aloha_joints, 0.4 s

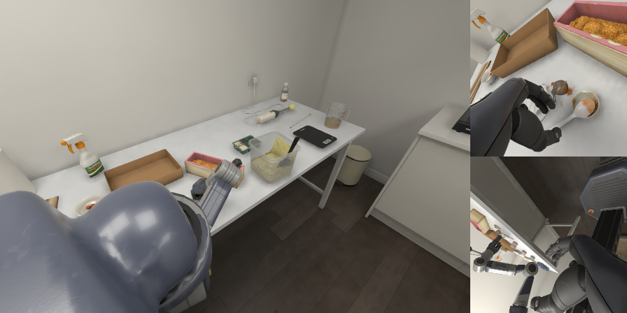R joints 38 45 -47 53 102 -115 79, 450 -132 172, -40 85 34, -14 31 -94, 71, tips 15 4 125, 23 90 126, 6 90 125, -10 40 66, -21 39 59. L joints 78 25 -49 94 -18 -102 73, 322 549 58, 0 0 -100, 32 -95 0, 31, tips 15 -24 124, 24 -70 126, 6 -70 125, -10 -41 66, -22 -39 59. Torso joints 653. Camera 87 69 678, 49 62 -61, 79 -62 0
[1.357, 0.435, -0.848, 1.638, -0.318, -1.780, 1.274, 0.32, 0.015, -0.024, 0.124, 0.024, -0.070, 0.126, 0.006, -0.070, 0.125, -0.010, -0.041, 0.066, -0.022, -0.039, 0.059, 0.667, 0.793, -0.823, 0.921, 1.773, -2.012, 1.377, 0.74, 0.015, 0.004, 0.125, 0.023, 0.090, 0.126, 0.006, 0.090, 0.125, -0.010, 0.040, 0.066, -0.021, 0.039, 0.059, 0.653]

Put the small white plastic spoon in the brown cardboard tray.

[1.355, 0.390, -0.847, 1.545, -0.348, -1.671, 1.320, 0.16, 0.015, -0.031, 0.124, 0.024, -0.061, 0.125, 0.006, -0.061, 0.125, -0.010, -0.041, 0.066, -0.021, -0.039, 0.059, 0.667, 0.793, -0.823, 0.922, 1.773, -2.012, 1.377, 0.74, 0.015, 0.004, 0.124, 0.023, 0.090, 0.125, 0.006, 0.090, 0.125, -0.010, 0.040, 0.066, -0.021, 0.039, 0.059, 0.653]
